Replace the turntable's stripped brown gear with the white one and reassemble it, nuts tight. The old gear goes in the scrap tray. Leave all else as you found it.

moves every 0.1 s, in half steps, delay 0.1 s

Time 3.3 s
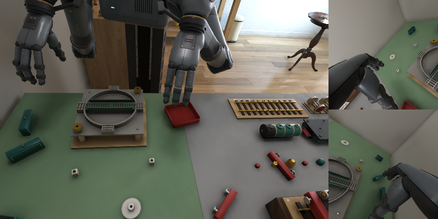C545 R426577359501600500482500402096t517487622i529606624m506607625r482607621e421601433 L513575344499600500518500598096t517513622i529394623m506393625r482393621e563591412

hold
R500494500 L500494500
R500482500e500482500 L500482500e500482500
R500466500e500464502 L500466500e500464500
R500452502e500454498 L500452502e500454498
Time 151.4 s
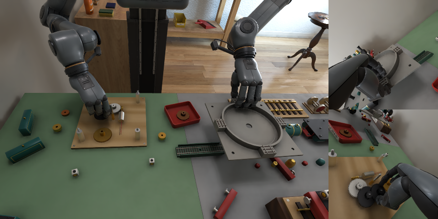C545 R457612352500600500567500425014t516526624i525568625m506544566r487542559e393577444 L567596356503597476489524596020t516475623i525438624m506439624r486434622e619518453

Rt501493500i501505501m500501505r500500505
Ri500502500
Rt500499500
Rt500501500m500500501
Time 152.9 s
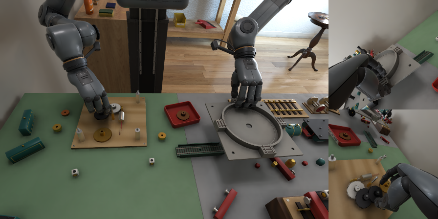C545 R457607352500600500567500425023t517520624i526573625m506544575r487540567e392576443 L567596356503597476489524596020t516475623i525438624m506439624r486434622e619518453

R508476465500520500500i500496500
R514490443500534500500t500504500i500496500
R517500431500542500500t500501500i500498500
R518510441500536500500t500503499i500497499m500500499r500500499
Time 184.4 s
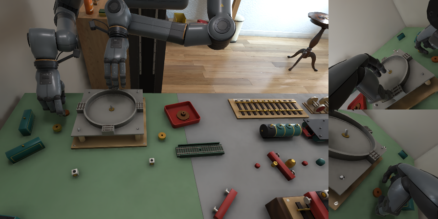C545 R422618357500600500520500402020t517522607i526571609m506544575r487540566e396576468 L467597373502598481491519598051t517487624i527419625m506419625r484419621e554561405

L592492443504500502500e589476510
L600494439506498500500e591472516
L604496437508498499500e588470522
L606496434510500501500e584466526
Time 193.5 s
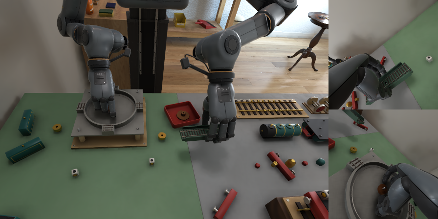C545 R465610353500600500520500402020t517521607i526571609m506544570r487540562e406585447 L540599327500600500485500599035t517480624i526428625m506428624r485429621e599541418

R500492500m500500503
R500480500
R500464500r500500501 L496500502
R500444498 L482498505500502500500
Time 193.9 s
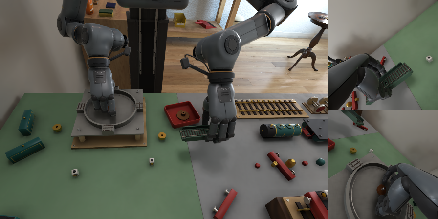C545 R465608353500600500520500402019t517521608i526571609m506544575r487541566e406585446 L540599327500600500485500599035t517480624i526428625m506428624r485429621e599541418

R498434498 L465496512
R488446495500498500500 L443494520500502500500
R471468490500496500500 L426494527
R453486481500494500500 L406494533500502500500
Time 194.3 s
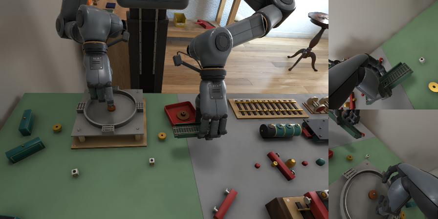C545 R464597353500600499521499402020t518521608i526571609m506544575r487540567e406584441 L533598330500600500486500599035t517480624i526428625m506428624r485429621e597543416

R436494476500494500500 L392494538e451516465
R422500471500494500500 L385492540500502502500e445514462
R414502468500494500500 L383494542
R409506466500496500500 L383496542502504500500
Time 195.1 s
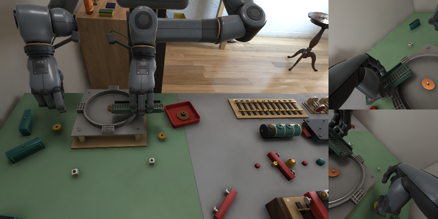C545 R433596341500600500529500404020t518521608i526571609m506544575r487540567e394578443 L485596347499600501490499599035t517480624i526428625m506428624r485429621e569551402

R467504488500496500500 L420506530500502502500
R486500495 L441512522
L463516515500502502500
R502500500 L482516507
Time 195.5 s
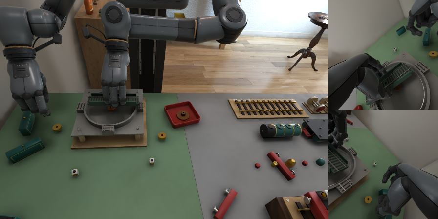C545 R425598338500600500533500405020t518521608i526571609m506544575r487540567e392576442 L467598353498600501491499600035t517480624i526428625m506428624r485429621e555553399

L496514502500502500500t499486497i500507499
hold
hold
hold
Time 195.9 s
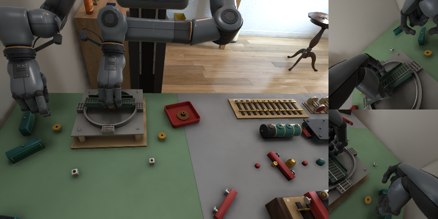C545 R425598338500600500532500405020t518521608i526571609m506544575r487540567e392576442 L465600354498600501492499600035t516480624i526428625m506428624r485428621e553554400

hold
Rt499498504i500505506
Rt499488513i501516514
Rt499475515i502527514
Rt500470510i502525508
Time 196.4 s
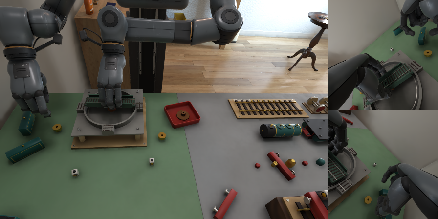C545 R425598338500600500532500405026t517518613i527577617m506544575r487540567e392576442 L465600354498600501492499600035t516480624i526428625m506428624r485428621e553554400

hold
Ri501507499 Lt501486497
Rt500496499
hold
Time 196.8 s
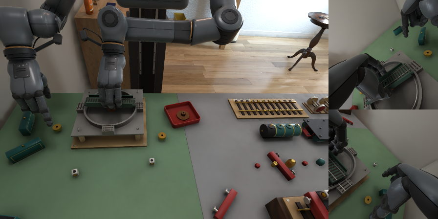C545 R425598338500600500532500405068t517489622i529604624m506544575r487540567e392576442 L465600354498600501492499600035t516480624i526428625m506428624r485428621e553554400

hold
Ri500501500
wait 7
Lt502486498
hold
hold
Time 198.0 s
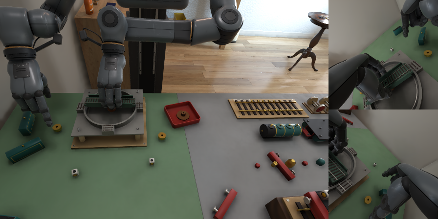C545 R425598338500600500532500405070t516488622i529604624m506544575r487540567e392576442 L465600354498600501492499600035t517480624i526428625m506428624r485428621e553554400

hold
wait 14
Rt500510502i499495501 L500502500500498500500
Rt500516502i499490501 L498506500498496502500
Rt500516501i499489500 L498510500498496502500
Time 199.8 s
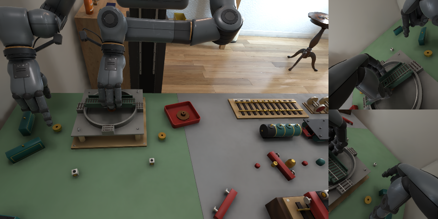C545 R425598338500600500532500405063t517492623i528600625m506544575r487540567e392576442 L465601354498600501491499600035t517480624i526428625m506428624r485429621e553554400

Rt500511500i499492499 L500510500
Rt500510500i499492499 L500508498
Rt500512500i499489500 L502504500
Rt500514500i499488500 L504502500t500486497r500502499
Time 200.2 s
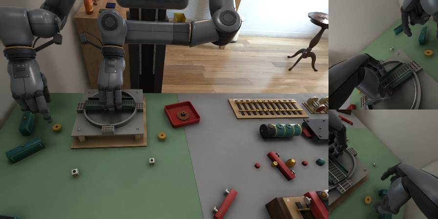C545 R425598338500600500532500405041t517509624i527588625m506544575r487540567e392576442 L465603354497600500490499599035t517480624i526428625m506428624r485429621e553555400

Ri499488500 L504504500
Rt500507500i499489500 L502508500
Rt501499500i500497500r500500499 L498510500500498498500
Rt500497500i500498500r500499500 L496510500500498494500
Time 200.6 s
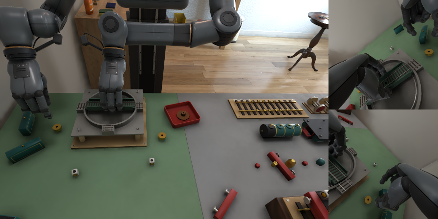C545 R425598338500600500532500405021t517521624i526573625m506544575r487540567e392576442 L465604354497600500490499599035t517480624i526428625m506428624r485428620e553555401

Rt500502500i500497500r500499500 L498506500
Rt500504499i500494499r500500499
Rt500501500i500499500r500501500
Rt500501500i500501500
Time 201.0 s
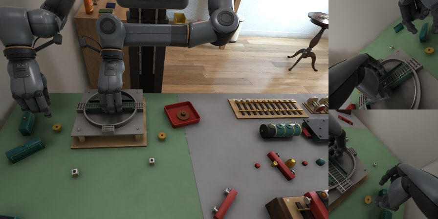C545 R425598338500600500532500405018t517522623i526569625m506544575r487540566e392576442 L465605354500600500489500599035t517480624i526428625m506428624r485428620e551555400

Ri500501500r500500501 L500502500t500488498i500506499r500501500
R500502500 Lt500495499i500503499m500502499
R500508500t500501500 Lt500501500i500499500m500499500r500499500
R500530500 L500500500502500500500
R500556500 L500498500t500501500i500498500m500498500r500498500
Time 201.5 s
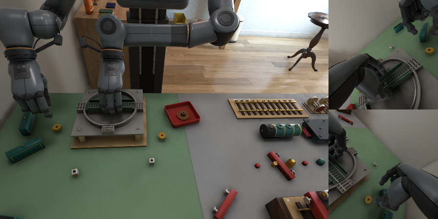C545 R425599338500600500532500405019t517522624i526570625m506544575r487540567e392576442 L465605354500600500489500599038t516481624i526427625m506427624r485427621e551555401

R498560500 L500492500t500502500i500498500m500497500r500498500
R498550502 L498486500t500504500i500496500m500496500r500496500
R500536502 L500478500t500508500i501491500m500492500r499492500
R502526502 L500470502t500506500i501493500
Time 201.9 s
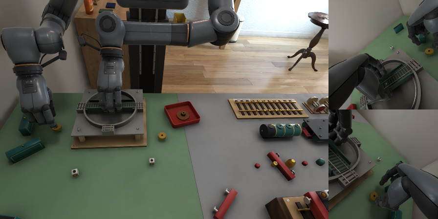C545 R425611338500600501532500405018t517522624i526570625m506544575r487540567e394577445 L465603354500600501489499599044t516484624i526424625m506424624r485424621e551555400

R500514500 L502476502t500503500e503486492
L500490500e502490494
R500500500
hold
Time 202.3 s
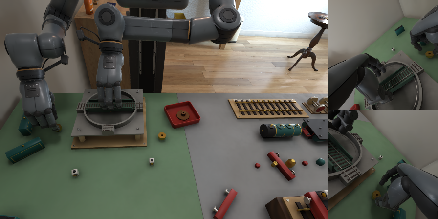C545 R425613338500600500532500405018t517522624i526570625m506544575r487540567e395578446 L465599354500600501489499599054t516489624i527418625m506418624r484418621e552553399

hold
hold
Re520514503
Re546528503
Re560534502
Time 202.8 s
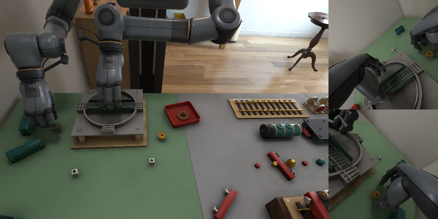C545 R425613338500600500532500405018t517522624i526570625m506544575r487540567e396579446 L465599354500600501489499599054t516489624i527418625m506418624r484418621e551553399

Re562532498
Re564530496
R500500498e558524496
Re534512496 L500498500
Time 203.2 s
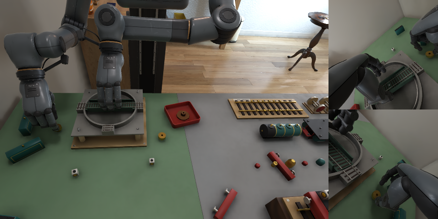C545 R425613338501600500532500405018t517522624i526570625m506544575r487540567e410586446 L465599354500600501489499599054t516489624i527418625m506418624r484418621e551553399

R500500500500500502500
hold
hold
hold
Lt500501500i500498500m500501500
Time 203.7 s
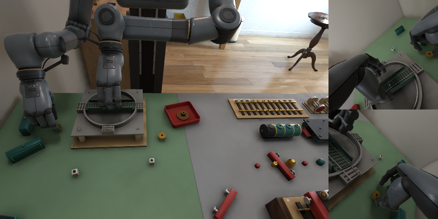C545 R425613338500600500532500405018t517522624i526570625m506544575r487540567e414587446 L465599354500600501489499599054t516489624i527418625m506418624r484418621e551553399

Lt501506501i501492501m500513495r501507498
Lt500515500i501484500m500532477r502523488
Lt501520499i502481499m500535460r503539467
Lt500518498i501485498m500523459r502533454
Lm500508474r501517463
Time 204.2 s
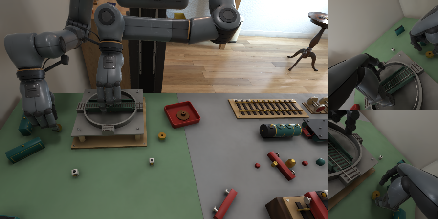C545 R425613338500600500532500405018t517522624i526570625m506544575r487540567e414587446 L465599354500600501489499599060t517502624i528402625m506448602r486443607e551553399

Lm500501490
Lm500500496r500501493
Lm500500498r500500495
hold
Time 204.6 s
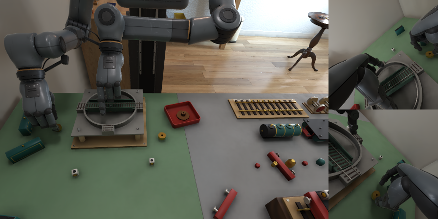C545 R425613338500600500532500405018t517522624i526570625m506544575r487540567e414587446 L465599354500600501489499599071t517513622i529395624m506456576r487460570e551553399

Lr500499498
hold
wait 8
R496516504 L508498497500504500500t500488502i499505501
R493532509498500500500t500503500i500499500 L518498495500508500500t500482502i499511501
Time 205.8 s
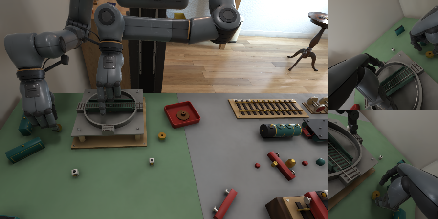C545 R425613338500600500532500405018t517522624i526570625m506544575r487540567e414587446 L465599354500600501489499599071t517513622i529395624m506456575r487460567e551553399

R494534506t500505500i500496500 L526498492500508500500t500483502i499511501
R498522502t500505500 L528496492500506500500t500487500i499512500
R500512500t500505500i500496500 L535494488500506500500t500488500i499511500
Rt500504500i500496500 L543494485500508500500t500486500i499511500
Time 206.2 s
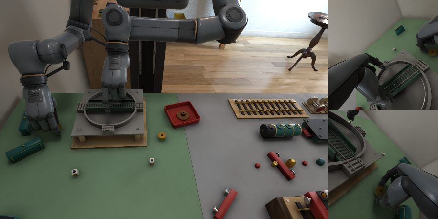C545 R424619339500600499532500405013t517526624i525567625m506544575r487540567e414588448 L469599352500600501494499600046t517494624i528408625m506456575r487460567e557552399

Rt500504500i500496500 L549496483500510500500t500487500i499511500
Rt500502499i500499499 L553496482500514500500i499511500
Rt501508498i500493498m500500498r500500498 L559494480500516500500t500500499i499511500e561482512
R500498500t502514496i499488496m500500497r500500497 L561494480498516500500t500501500i499505500e563478514
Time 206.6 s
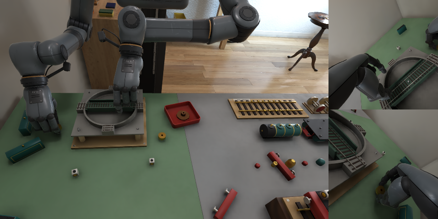C545 R424620339500600499532500405010t517528624i525565625m506544575r487540567e414588448 L479598349500600501502499600024t517479624i526422625m506456575r487460567e567551401

R500486500t502515496i499486496m500500497 L561494478498516500500t500499500i500504500
R502468500t502515496i499486496m500500497r500500497 L561496480500516500500
R502450500m500500497r500500497 L559498480500516500500t500499500i499504499
R500434500m500500497r500500497 L555498480500514500500t500493499i499508498m500500498r500500498
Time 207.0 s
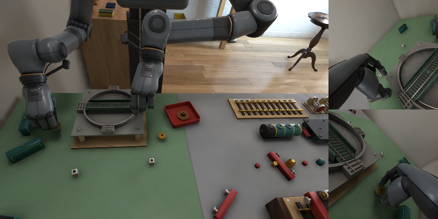C545 R424617339500600499532500405007t516530623i525564624m506544571r487540564e414588448 L493597344500600500514500599020t517479624i526429625m506456575r487460567e581546405

R500420500t504514496i499486495m500500497r500500497 L551500482500512500500t500499500i500500499m500501500r500500501
R502418500502498498500 L545500485500508500500i500497501m500500501r500500501
R508438495502488500500m500500497r500501497 L537504487500506500500m500500501r500500501e525484512
R518464493500476500500 L531506490500506500500
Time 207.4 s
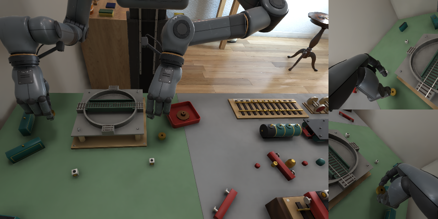C545 R424601339500600499533500406007t516530623i525564624m506544568r487540560e411587443 L504597340500600500523500597016t517476623i525431624m506457575r487460567e589543409

R521482490500458500500 L525512490500508498500
R525490490500442500500m500501498r500501498e477484460 L520520493500508500500
R531492488500430500500e476480446 L512544495500504500500
R541494485502422498500e477474433 L504564498
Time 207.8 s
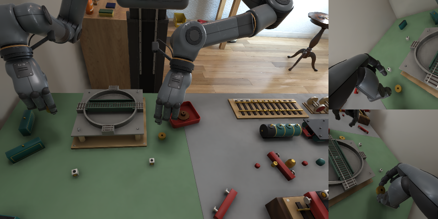C545 R428596337500600499559500419008t516530623i525564624m506544565r487541558e406584436 L509599338500600500528500596018t517478624i526429625m506456575r487460567e592542412

R545496483502418498500e483470425 L500564500
R543498481500418500500e491468422 L500550500
R543502483500418500500e498466420 L500536500
R543502485500420500500e504462419 L500524500
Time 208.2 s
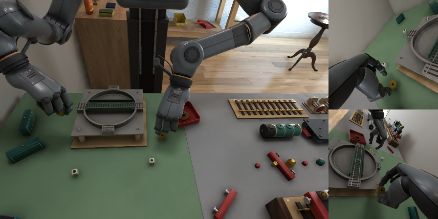C545 R438595334500600500595500467008t516530623i525564624m506545564r487542556e403578420 L510612338500600500529500596018t517478624i526429625m506456575r487460567e591547413

R537504487500426498500e491450426 L500512500
R529508488500434498500e480442437
R519514491500452500500e491456453
R518518493500468500500
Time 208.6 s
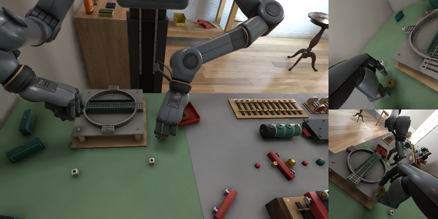C545 R446596331500600500597500523008t516530623i525564624m506545564r487542556e401567405 L510615338500600500529500596018t517478624i526429625m506456575r487460567e590549413

R512520497500484500500
R504520500
Rt505515495i499486495m500500499r500501500
hold
